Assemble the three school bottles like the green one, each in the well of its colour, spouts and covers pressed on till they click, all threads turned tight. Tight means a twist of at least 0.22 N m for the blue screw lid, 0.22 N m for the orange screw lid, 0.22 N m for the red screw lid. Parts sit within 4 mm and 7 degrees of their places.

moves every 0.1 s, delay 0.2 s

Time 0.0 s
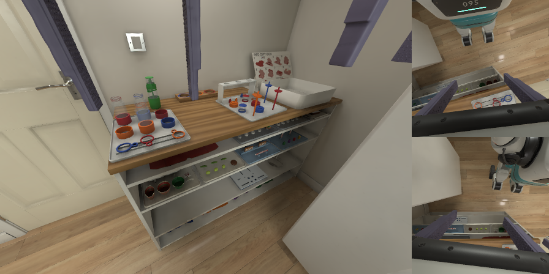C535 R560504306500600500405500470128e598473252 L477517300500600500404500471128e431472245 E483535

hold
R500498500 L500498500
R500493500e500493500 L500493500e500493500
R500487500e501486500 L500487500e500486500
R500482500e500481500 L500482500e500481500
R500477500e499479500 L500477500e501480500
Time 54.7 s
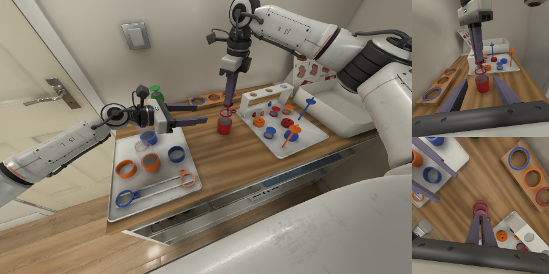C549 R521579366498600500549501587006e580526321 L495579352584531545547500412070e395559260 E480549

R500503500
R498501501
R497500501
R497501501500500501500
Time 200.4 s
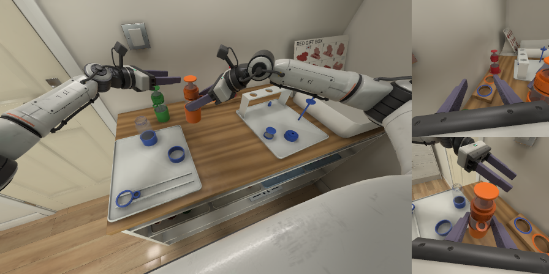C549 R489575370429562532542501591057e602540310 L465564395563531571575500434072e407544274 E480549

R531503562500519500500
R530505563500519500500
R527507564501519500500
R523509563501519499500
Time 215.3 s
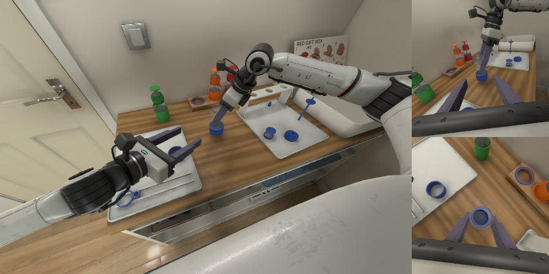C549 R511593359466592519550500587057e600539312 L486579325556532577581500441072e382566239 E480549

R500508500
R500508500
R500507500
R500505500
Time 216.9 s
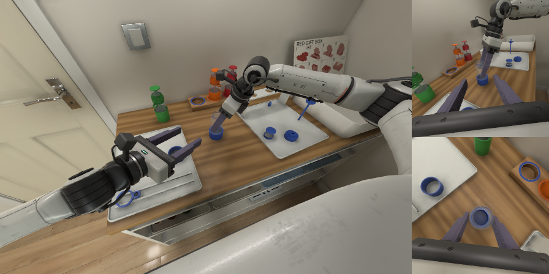C549 R511600359466592519550500587069e600541311 L486579325556532577581500441072e382566239 E480549

R500488500 L491500507498498502500e499497501
R499476500 L481501513496497506500e497492503
R499463499e498484503 L470508517494498509500e491479503
R496456497 L461515519491498511500
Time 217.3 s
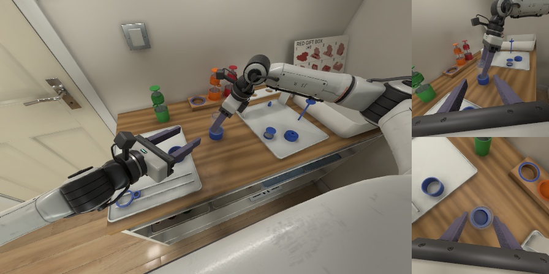C549 R511598359466592519550500587070e600540311 L484579327554533577582501442072e382566239 E480549

R484462489499500498500 L457519514488502510500
R471475480499500498510 L459520506487507508500
R464491475499499498500 L465514499490510503500
R463504473499499498500 L472507493493512499500e490486483
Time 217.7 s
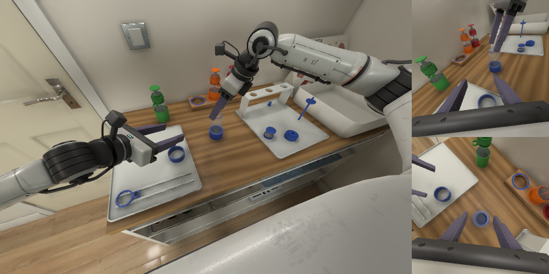C549 R507581356467593518550500587070e596533314 L468585334547551572581506442072e376553240 E480549

R462513473499500498500 L479500490496514495500e493500482
R462519473499500498500 L484494488499515493500
R463525474499500498500 L486488488503514491500
R464528475499500499500 L488485487506513490500
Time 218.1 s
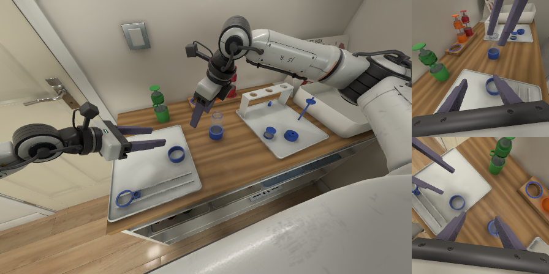C549 R491581345470594517549500587080e583532320 L455589332559558556570498428072e372546233 E480549

R468531477499500499500 L488484488509511490500
R472533480499500499500 L488484490510510490500
R480530486499500499500 L489488492509507492500
R489523492e487508500 L492494495507504494500
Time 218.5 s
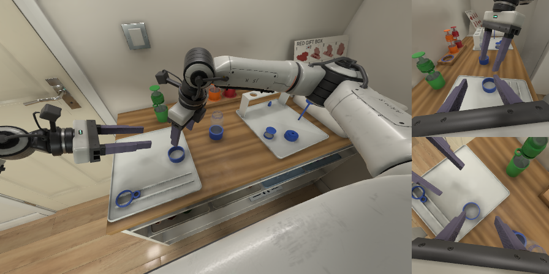C549 R474595333473595515549500587080e565539324 L448582326578542547553496415072e371553223 E480549

R496513497e497502500 L497498497504502497500
R499505499e499501500 L500500499501501499500
hold
hold
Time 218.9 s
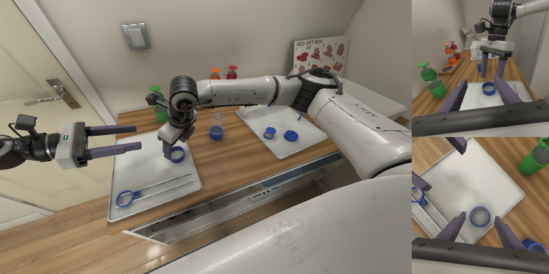C549 R469604330474595515550500587080e562541324 L445579324583532545548500412072e371556220 E480549

R500508500
R500517499
R500520500
R499519500
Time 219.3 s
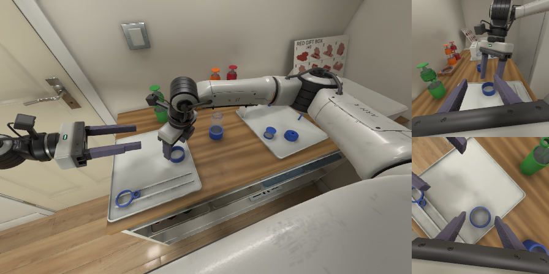C549 R469606329474595515549500587080e562543324 L445579324584532545547500412072e371556221 E480549

R500516500
R500511500
R500506500
hold
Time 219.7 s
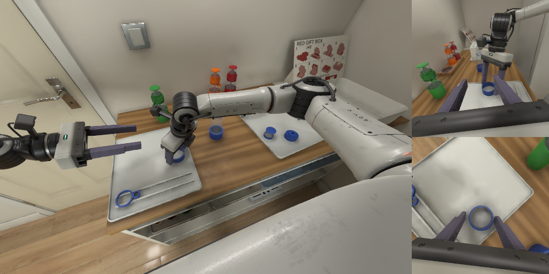C549 R469613329474595515549500587080e561546323 L445579324584532545547500412072e371556221 E480549

hold
R500499500500500499483
hold
R500500500
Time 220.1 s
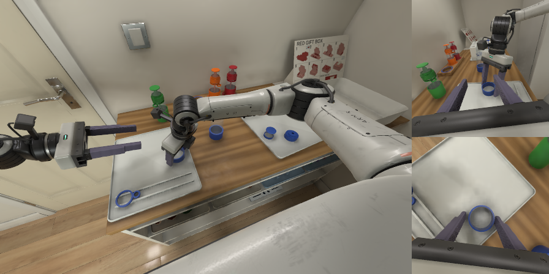C549 R469615329474595515549500587080e561547323 L445579324584532545547500412072e371556221 E480549

hold
hold
R500500500500500500495
hold
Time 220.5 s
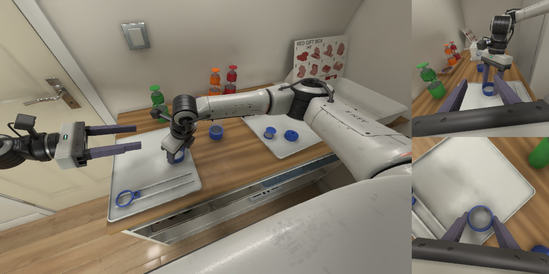C549 R469615329475596515549500587065e561546323 L445579324584532545547500412072e371556221 E480549

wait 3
R501490500
R502478501
R506468505
R511462509
R519461513
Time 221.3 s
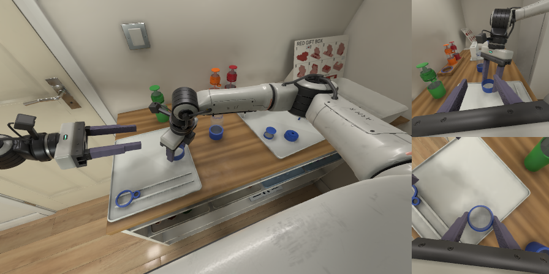C549 R470608330475596515549500587065e562544324 L445579324584532545547500412072e371556221 E480549

R525464517
R528468520
R530471522
R532474524
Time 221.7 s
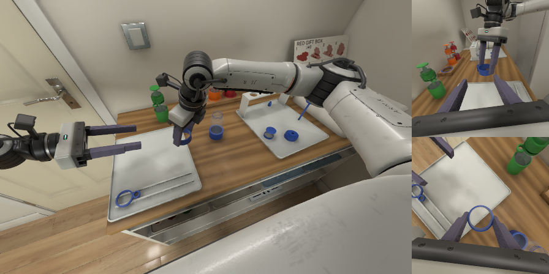C549 R479592336474596515549500587065e569536324 L445579324584532545547500412072e371556221 E480549

R534477525
R536480525
R536485526
R535492526e521494491
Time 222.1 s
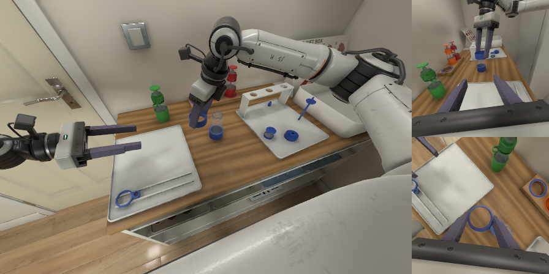C549 R494580347474596515549500587065e581532321 L445579324584532545547500412072e371556221 E480549

R533498524
R523506516
R513512509
R505510504500500499500
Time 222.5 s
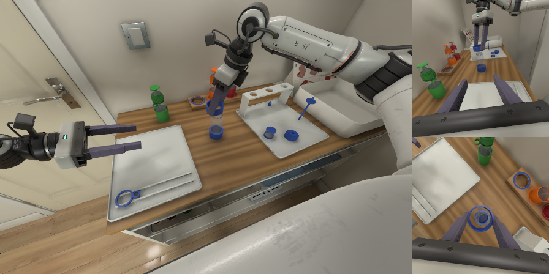C549 R509578358474596514549500587065e592530316 L445579324584532545547500412072e371556221 E480549

hold
R500500500
hold
R500501500
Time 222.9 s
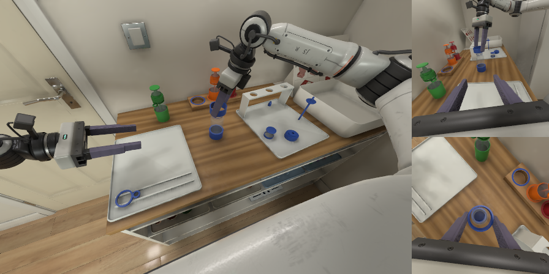C549 R511580359475596514549500587065e593531316 L445579324584532545547500412072e371556221 E480549

R499505500498500496500
R498511499495500493500
R497514500495500492500
R498515500496500492500
R499511500498500495500
